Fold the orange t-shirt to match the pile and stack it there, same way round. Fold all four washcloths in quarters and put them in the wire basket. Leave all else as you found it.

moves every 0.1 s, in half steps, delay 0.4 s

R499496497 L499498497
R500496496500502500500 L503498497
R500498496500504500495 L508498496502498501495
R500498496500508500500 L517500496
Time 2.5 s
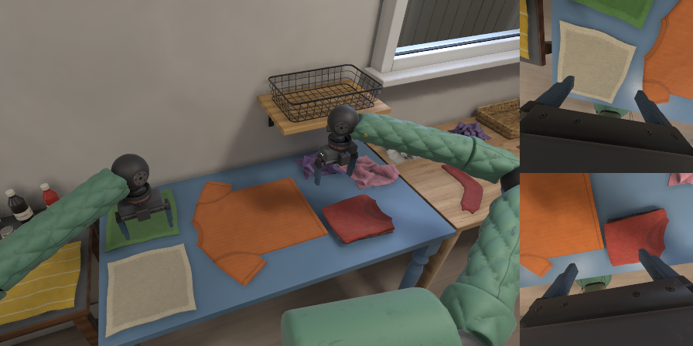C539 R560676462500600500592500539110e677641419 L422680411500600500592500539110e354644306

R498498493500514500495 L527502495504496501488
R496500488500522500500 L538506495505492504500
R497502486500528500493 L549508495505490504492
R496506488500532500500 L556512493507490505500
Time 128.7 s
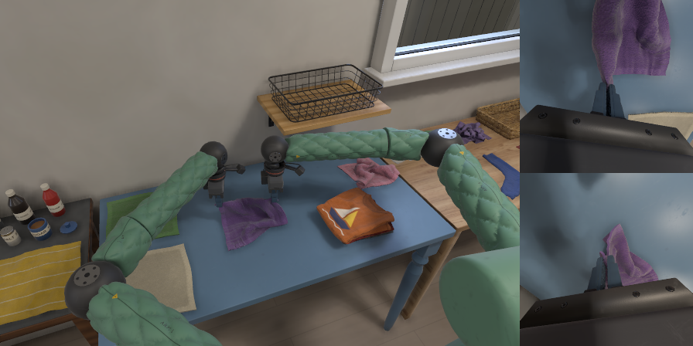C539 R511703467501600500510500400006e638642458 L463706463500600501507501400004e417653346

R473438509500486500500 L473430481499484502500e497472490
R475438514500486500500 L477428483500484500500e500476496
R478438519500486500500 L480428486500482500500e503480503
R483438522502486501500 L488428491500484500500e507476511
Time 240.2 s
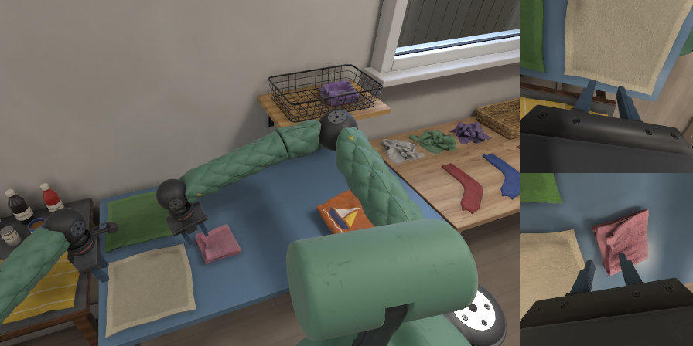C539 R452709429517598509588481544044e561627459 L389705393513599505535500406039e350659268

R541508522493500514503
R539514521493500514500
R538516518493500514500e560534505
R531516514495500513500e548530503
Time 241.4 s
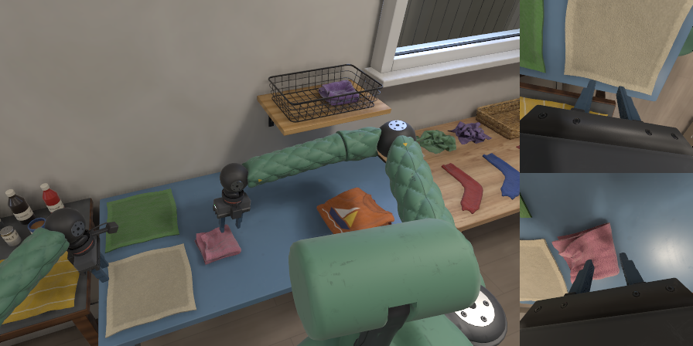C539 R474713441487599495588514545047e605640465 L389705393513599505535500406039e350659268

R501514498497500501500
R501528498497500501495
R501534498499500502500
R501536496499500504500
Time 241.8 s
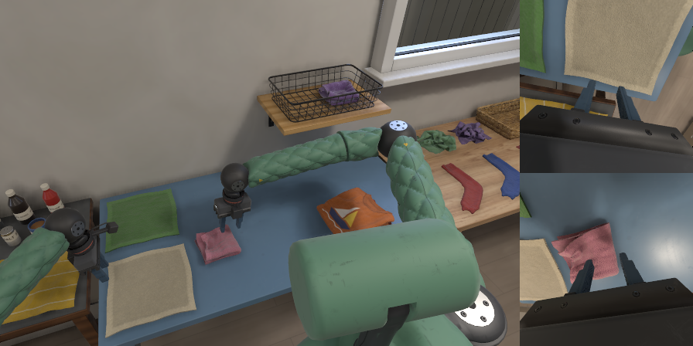C539 R475713441487599495588514545047e605640465 L389705393513599505535500406039e350659268

R501534496497500503500
R501532498497500503500
R501522498
R501510498500500500497
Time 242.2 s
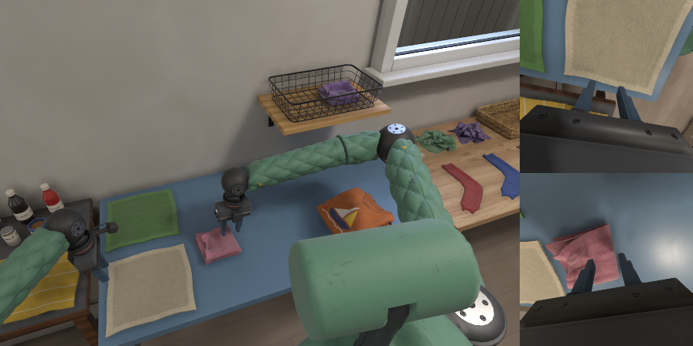C539 R475718441487599494588515545042e605643465 L389705393513599505535500406039e350659268

R501504498
R501504498
hold
R503502499
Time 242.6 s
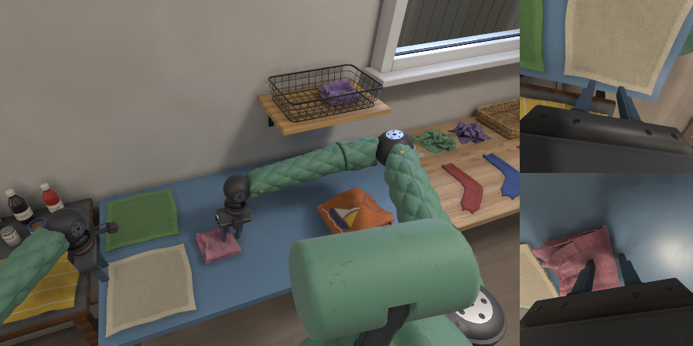C539 R474726441484598492588518544042e606649466 L389705393513599505535500406039e350659268

hold
R501504498500500500495
R500504496
R500502496500500500493
hold
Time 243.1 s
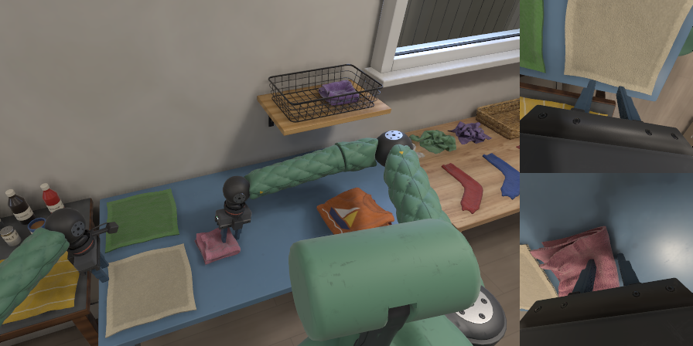C539 R474726441484598492588517544039e605649466 L389705393513599505535500406039e350659268

R499504497501500498494
hold
R500504496501500498494
R500504496
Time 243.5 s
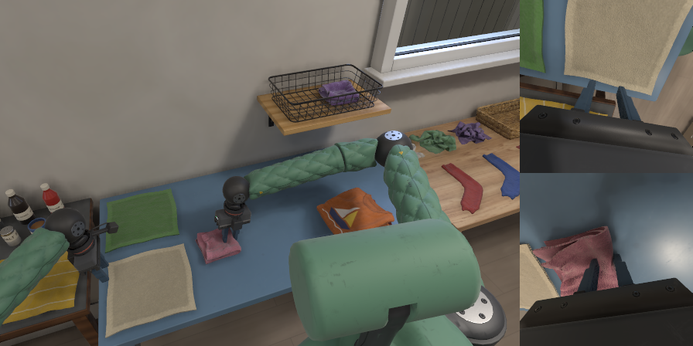C539 R473726440484598492588518544028e605649466 L389705393513599505535500406039e350659268

R498504495500500500493
hold
R498504495500500500493
R498504495500500500493
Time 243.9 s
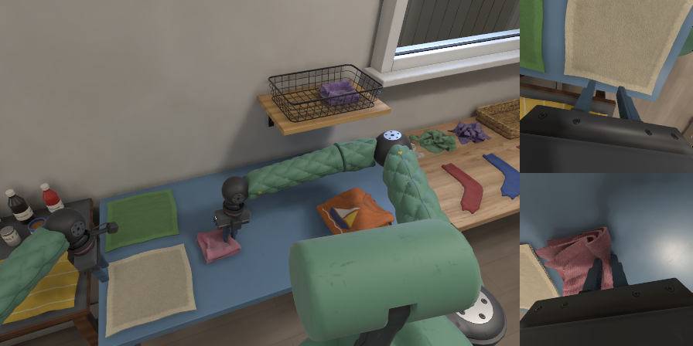C539 R473726440484598492588518544017e604649466 L389705393513599505535500406039e350659268

R500506496500500500495
R500506496500500500495
R501504496
hold
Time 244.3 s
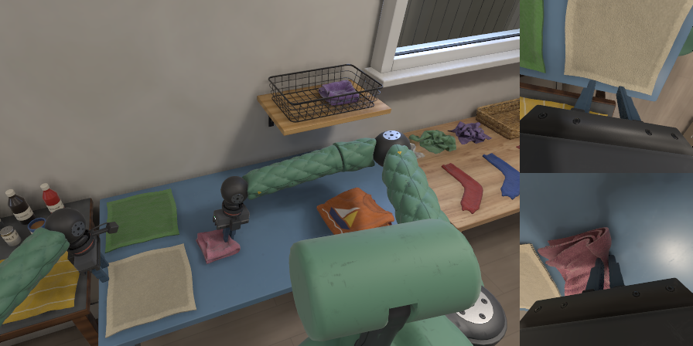C539 R472725440484598492588518544009e603649466 L389705393513599505535500406039e350659268

hold
R503504497
hold
hold
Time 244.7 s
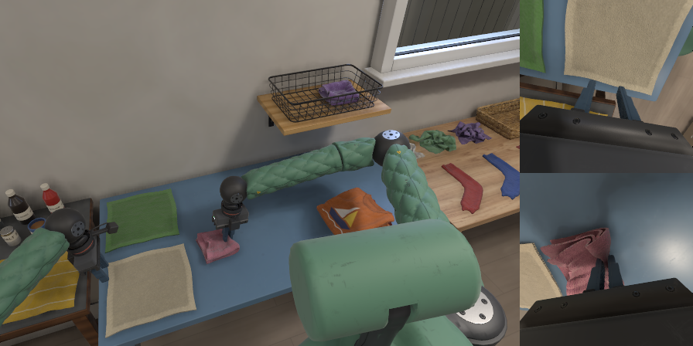C539 R472725440484598493588518544008e603649466 L389705393513599505535500406039e350659268

R503502497
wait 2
R501496498
R501494496
R500486496
R498474495
R496460494
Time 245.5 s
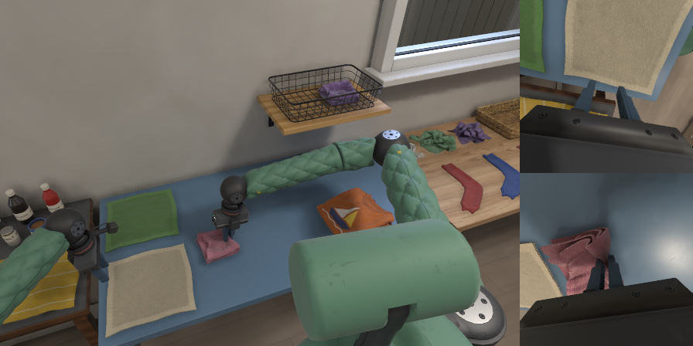C539 R472725439484598492588518544008e603649466 L389705393513599505535500406039e350659268

R496452494
R496444494
R496436494
R500424496e493464497
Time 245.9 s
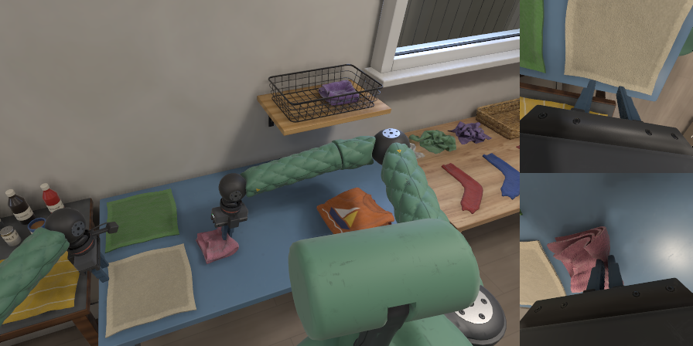C539 R471721439484598492588517544008e603647466 L389705393513599505535500406039e350659268

R503416497502504501500
R508408501504508501500
R514404503504508501500
R519400505506508502500e518450492
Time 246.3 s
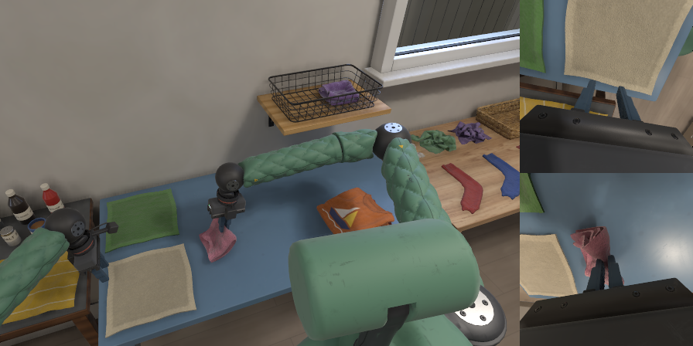C539 R470709438484598492588517544008e602642465 L389705393513599505535500406039e350659268

R523402506506510502500e519450490
R527402508506510502500e523454489
R531402509506510502500e526456488
R534404513506510502500e526456486
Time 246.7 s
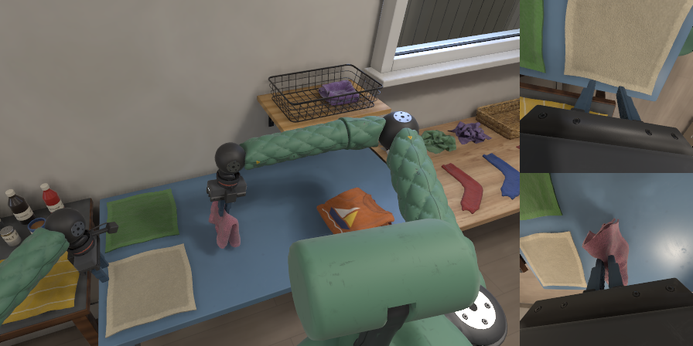C539 R471690438483599496590517541008e604631464 L389705393513599505535500406039e350659268

R536404513504510501500
R534406513503510503500
R534406513506510502500
R535406515504508501500e523464485
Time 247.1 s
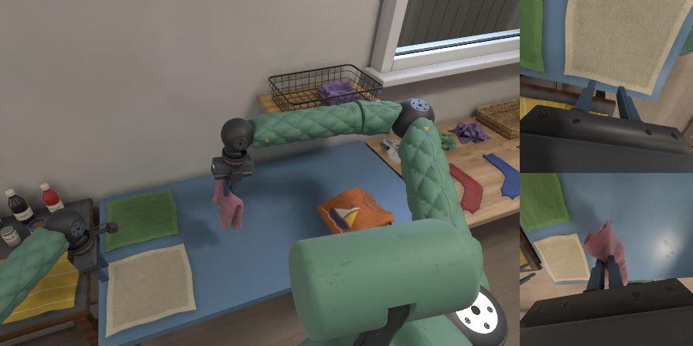C539 R477669440482598502592517535008e611620461 L389705393513599505535500406039e350659268

R535404515e521464484
R534404517e518468485
R537400522e516470485
R540402525
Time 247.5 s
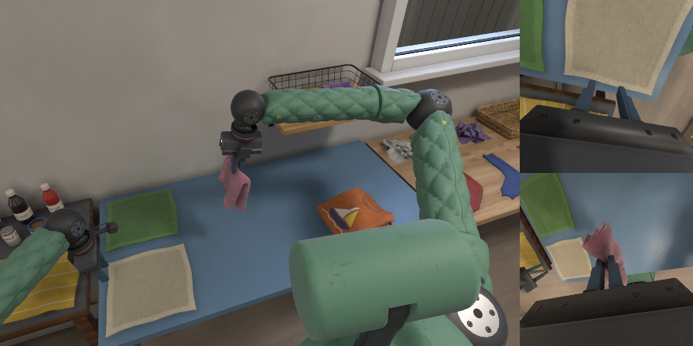C539 R484649443481598506594517529008e618611458 L389705393513599505535500406039e350659268

R537406527
R524440515
hold
R502498501
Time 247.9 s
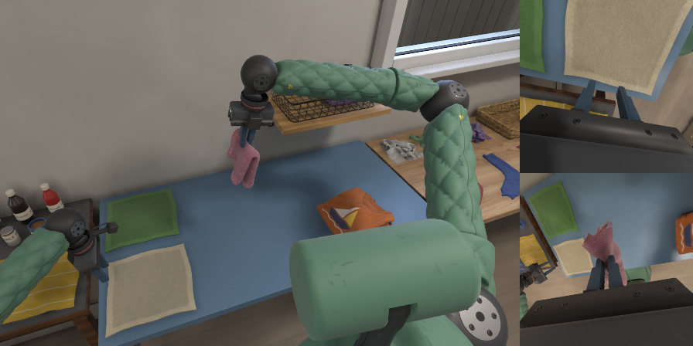C539 R491629448480598506594517529008e624603453 L389705393513599505535500406039e350659268

R502498501
R504494500
R521466508502502501500
R537430520503504503500e513480488
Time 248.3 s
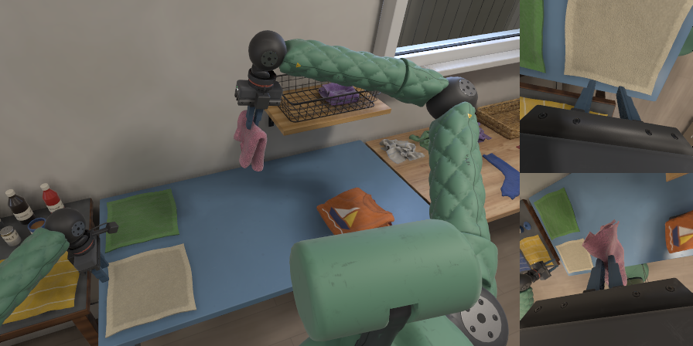C539 R495619451481598506594517529008e627600451 L389705393513599505535500406039e350659268

R546414530e518478485
R547420535e512484490
R546436538e509490493
R545444545
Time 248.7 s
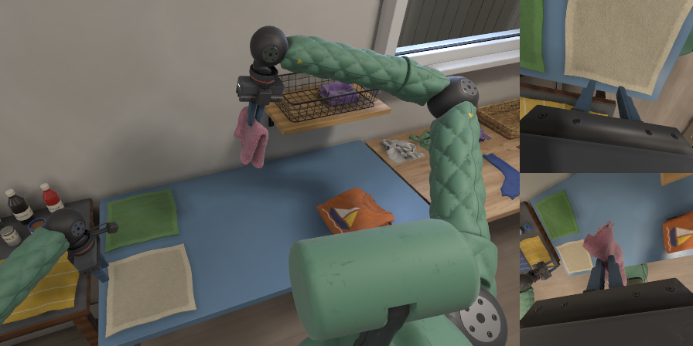C539 R497615452480598507594517528008e628599451 L389705393513599505535500406039e350659268

R546452553
R547452564
R546456577
R543460584e493498502
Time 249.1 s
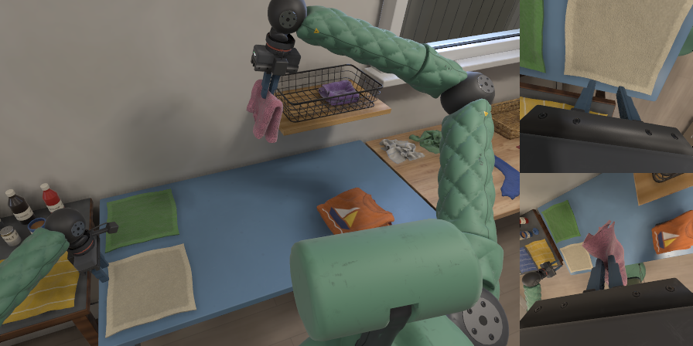C539 R506599460479598508594518528008e633595447 L389705393513599505535500406039e350659268

R542468593e489498502
R538474593e483502506
R534486592e479508511
R530496586e479508511
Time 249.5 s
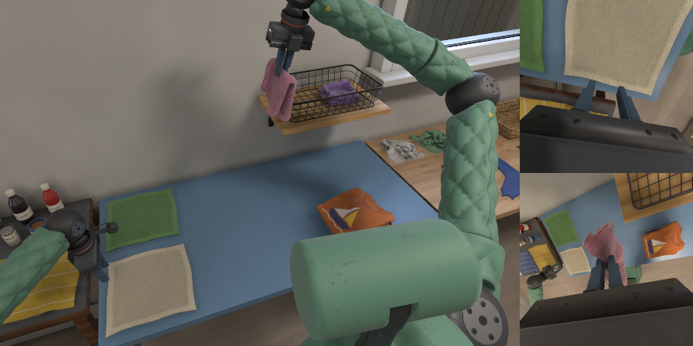C539 R516590475479598507594518528008e636595446 L389705393513599505535500406039e350659268

R526508580
R523512575
R519518569
R517522564
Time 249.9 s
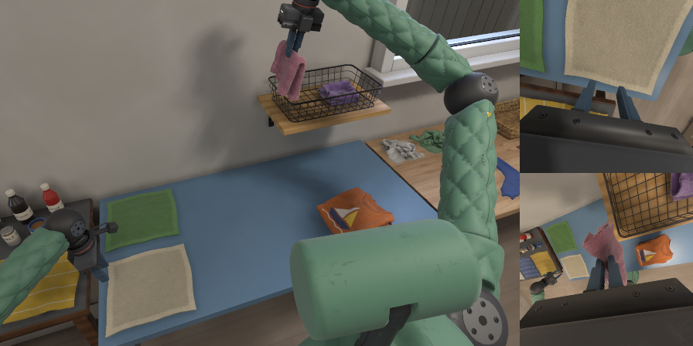C539 R523586495479598507594518528008e635595447 L389705393513599505535500406039e350659268

R513524556
R512524549
R510522542
R509520538
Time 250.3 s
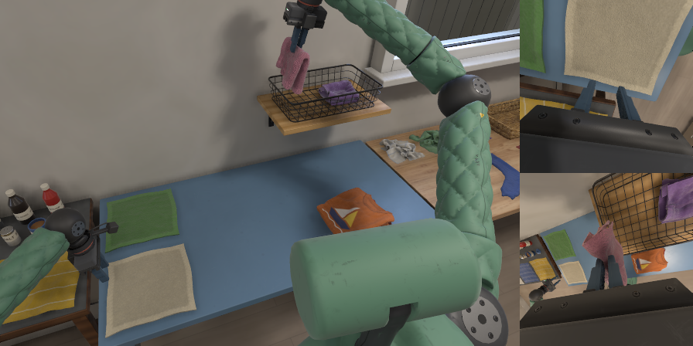C539 R527589511479598508594518528008e633597449 L389705393513599505535500406039e350659267

R509516529
R505514521
R503508514
R503504510
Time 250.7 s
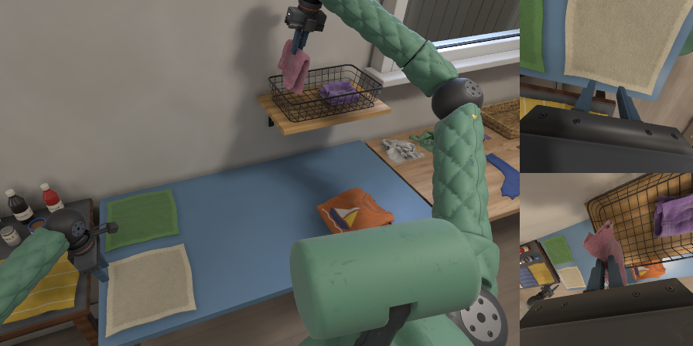C539 R529594522479598508594518528008e631600451 L389705393513599505535500406039e350659267

hold
R504500500
R505498498500500500500
hold
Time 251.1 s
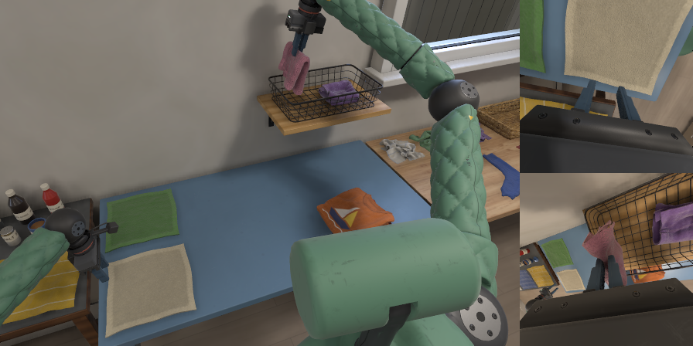C539 R530597527479598508594518528008e629602452 L389705393513599505535500406039e350659267

hold
hold
hold
R503504499
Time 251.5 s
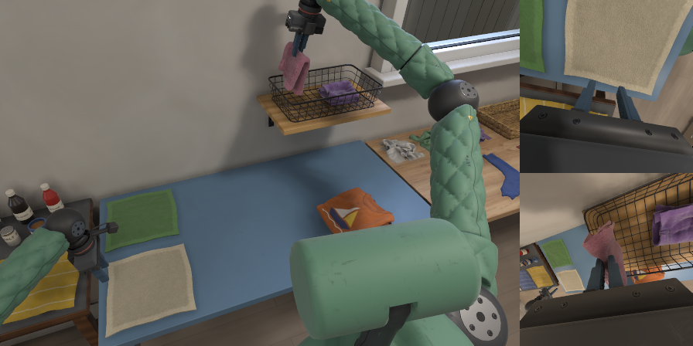C539 R530598527480598508594517528008e629602452 L389705393513599505535500406039e350659267

R501512498498500499500e485504505
R500524500496500499500e485508507
R500530500494500498500
R502538501494500500500
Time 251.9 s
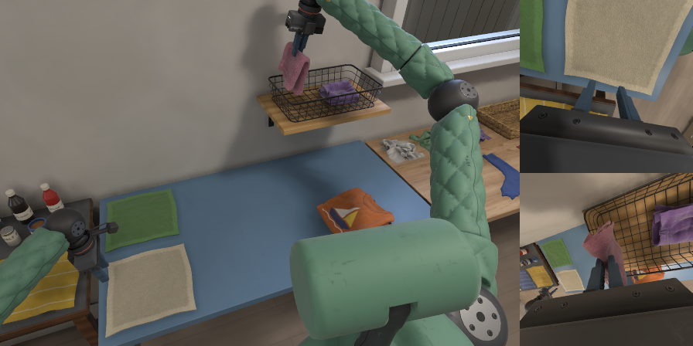C539 R530598527480598508594517528008e629602452 L389705393513599505535500406039e350659267

R503538499494500500500
R503538499494498498500
R503534499494498498500
R504534500494500498500
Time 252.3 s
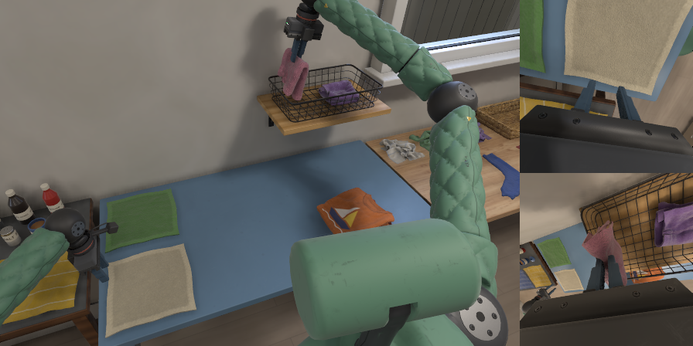C539 R529604527481598505594517528008e629603452 L389705393513599505535500406039e350659267

R509532499
R516532502497500501500
R525530507
R529528509
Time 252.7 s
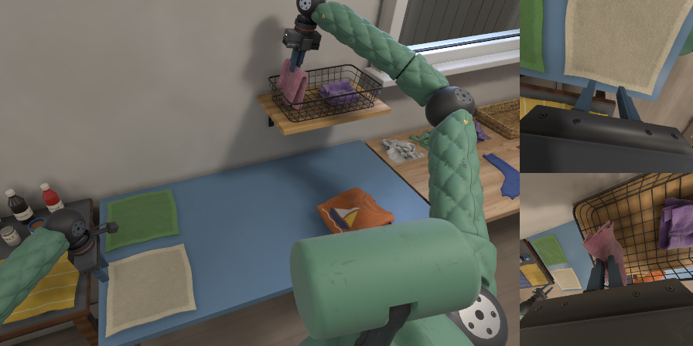C539 R529612528482598501594517529008e630607454 L389705393513599505535500406039e350659267

R531526509
R531526509
R531524509e508512501
R533520508
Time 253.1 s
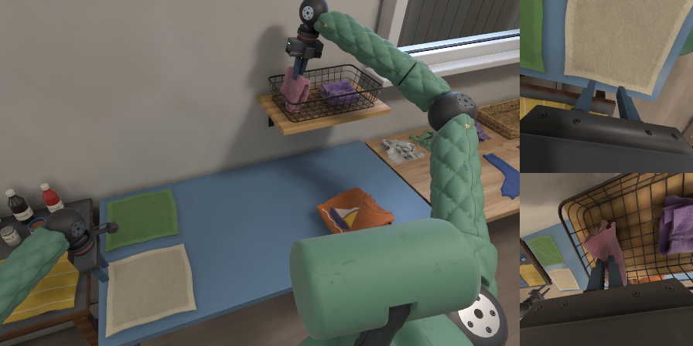C539 R532620529482598499594517529008e633612454 L389705393513599505535500406039e350659267

R535518509
R534522511
R533522510
R531524509
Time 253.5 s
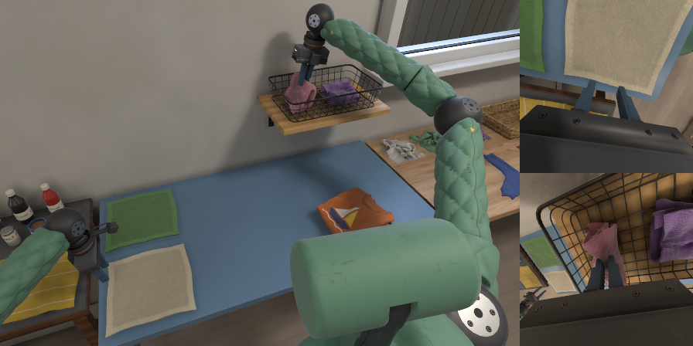C539 R538626531482598499594517529008e638615454 L389705393513599505535500406039e350659267

R527524508
R524522505
R522518504
R518514504
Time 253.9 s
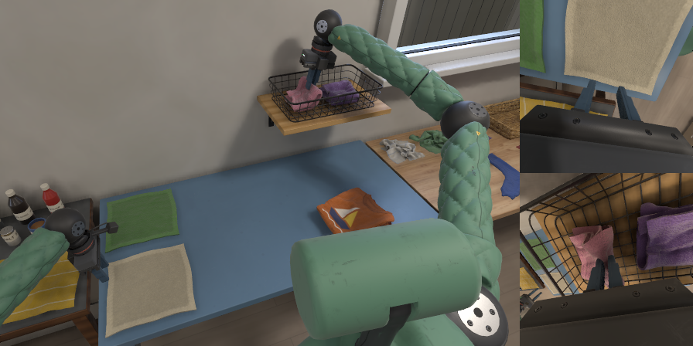C539 R545631533482598499594518529008e643618453 L389705393513599505535500406039e350659267

R514510503
R510508502
R506504500
R504500500
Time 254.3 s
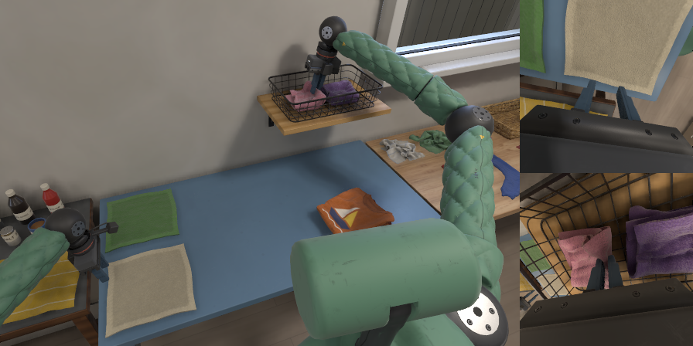C539 R549636535482598499594517529008e647621452 L389705393513599505535500406039e350659267

hold
hold
R507498498500500500510
R511498500500500500511
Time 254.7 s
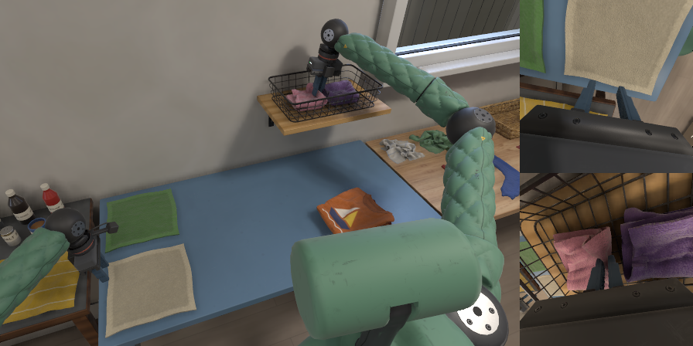C539 R551638536482598499594517529008e648622452 L389705393513599505535500406039e350659267

R512498502
R510496502500502500509
R508496501
R509496499500500500503
R507488498
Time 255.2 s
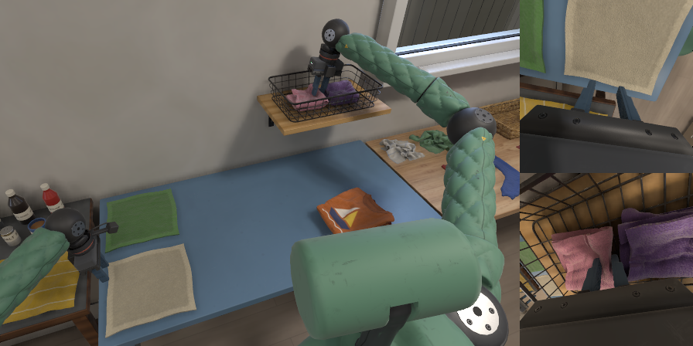C539 R552638536482598499594517529019e649622452 L389705393513599505535500406039e350659267

R504478500
R503466499
R503460497501500498504
R502454494504502495500e475474504
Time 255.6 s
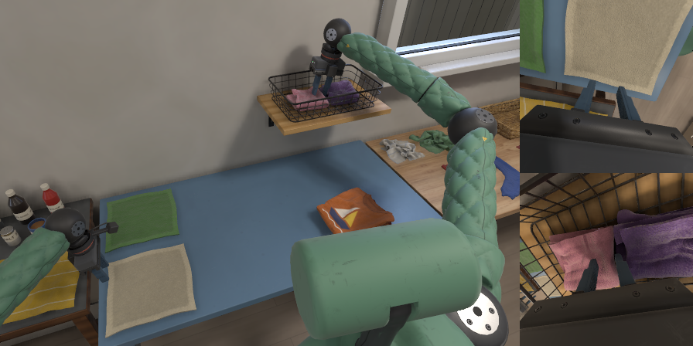C539 R553637536482598499594517528031e649622451 L389705393513599505535500406039e350659267

R499450491509504493500e476468502
R497444486512506490500
R495440479511508487504
R493434474511508487500
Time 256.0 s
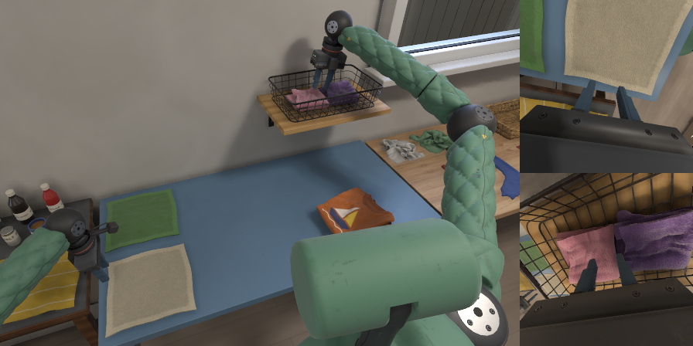C539 R554631536483599499595516528035e648620452 L389705393513599505535500406039e350659267

R491434471511506489500
R495446475509504493500
R498464482506502496500e482468496
R501480492e484474496
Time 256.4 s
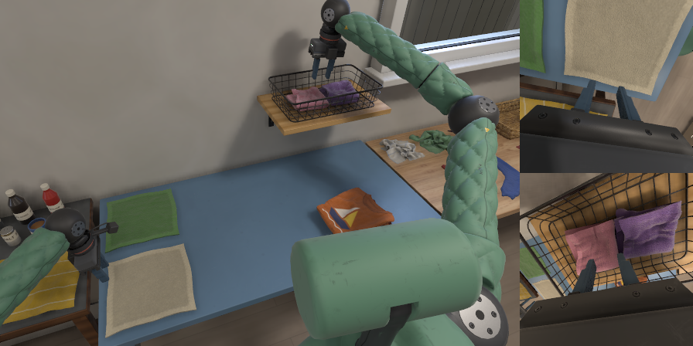C539 R553620534490599507596508525039e645612450 L389705393513599505535500406039e350659267

R503492497501500498500
R504500500
hold
R503498497
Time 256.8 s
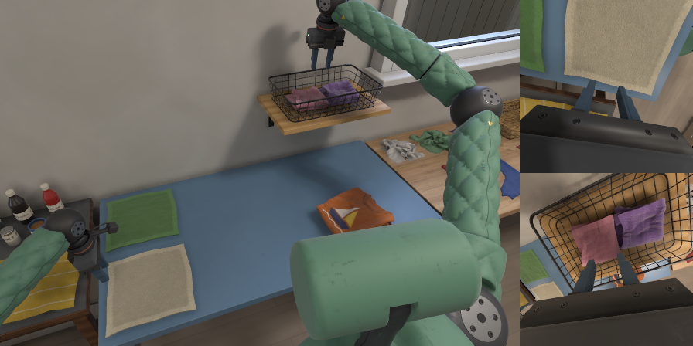C539 R551609529497599514598500522039e644605448 L389705393513599505535500406039e350659267

R500496489499502502500
R497494480499504502500
R490494464499508502500
R482494451499512502500
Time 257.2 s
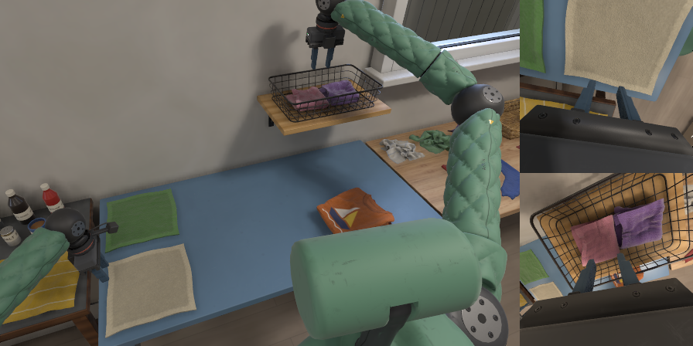C539 R551609529498599514598499522039e643603448 L389705393513599505535500406039e350659267

R474492433499514504500e505474487
R469490418499518504500e507468481 L503498497
R465488404500520506500e504478489
R459496404498522506500e497492497 L502498494
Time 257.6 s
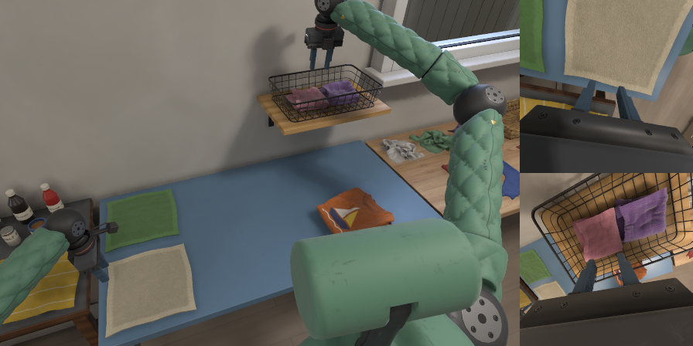C539 R549608523497599513598500518039e644603447 L389705393513599505535500406039e350659267

R458496407498522506500e492490499 L501496496
R458498412498522506500e487490501 L504498495
R457498416496522505500e482488502 L504498495
R455500419496520505500e475486504 L505498493499500502500
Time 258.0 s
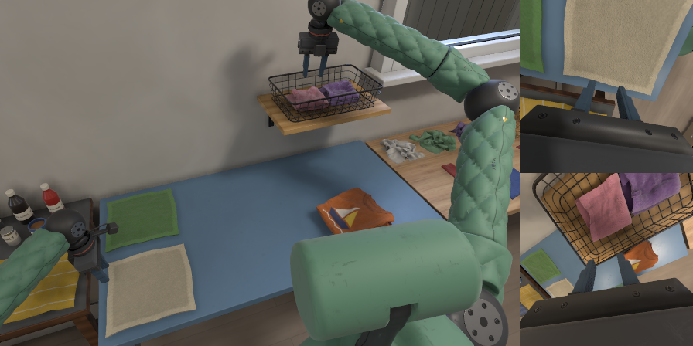C539 R541607505496599514600504504039e648598443 L389705392513599505535500406039e350659267

R453508421497520503500e470486506 L505498491
R452516422497520501500e467488507 L505498491499500502500
R453528425496520500500e465490508 L503498491499500502500
R452536429495520502500e464494510 L506498489499500502500
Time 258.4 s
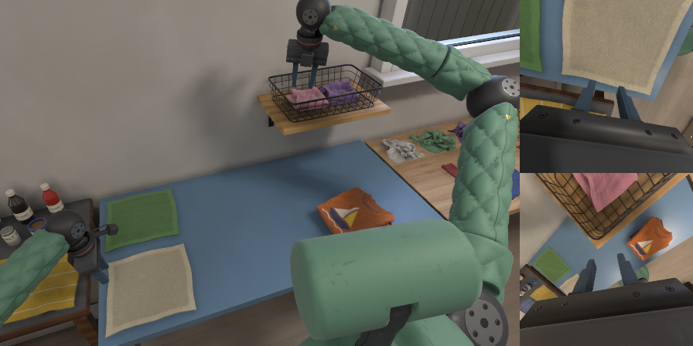C539 R531607487495599513599507487039e648595442 L389706391513599505535500406039e350659266

R451546431495520502500e463496514 L507498488499500504500
R452552433497518501500e460498515 L507498486
R450558432497518501500e456500516 L506498485
R450564434495520502500e453504517 L506498485499502502500
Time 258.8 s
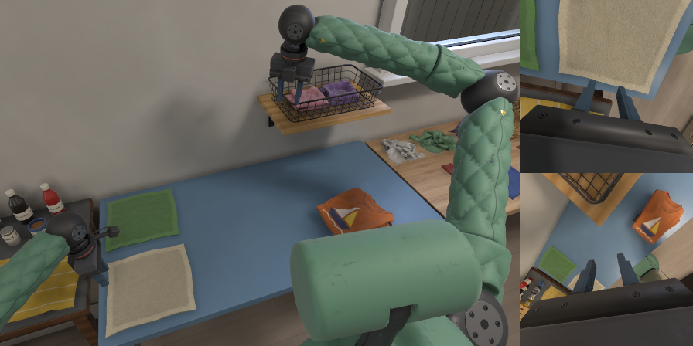C539 R520612471496599512596507472039e643591442 L390706390511599505535500406039e351659265

R449570432495520502500 L506498483
R452570435497520501500 L506500483499500502500
R450576434497520501500e436520528 L507500481499500502500
R451576437497520503500e434526529 L507500481499500504500
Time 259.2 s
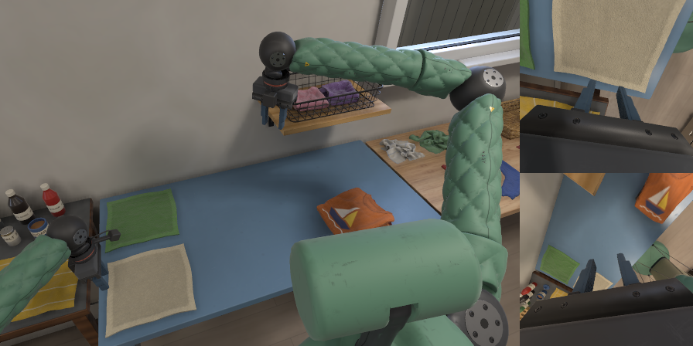C539 R508624456497599510591507458039e636590444 L391706387510599504535500406039e351658263

R450578439495520502500e431520524 L509500482
R451574437495520502500 L509500482
R451570437497520501500 L507500481499500502500
R451570437497520501500 L507500481
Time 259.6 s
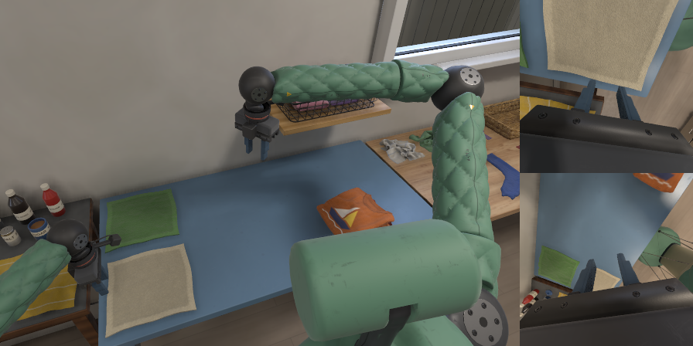C539 R497640443498600508583506445039e626591447 L391707383508600503534500406039e351658261

R451568437497518501500 L509500482499502502500
R452566435497518501500e416510509 L509502482499502504500
R449562436497518501500e412508506 L509502482
R445562435497518501500e406516506 L510502480499500504500
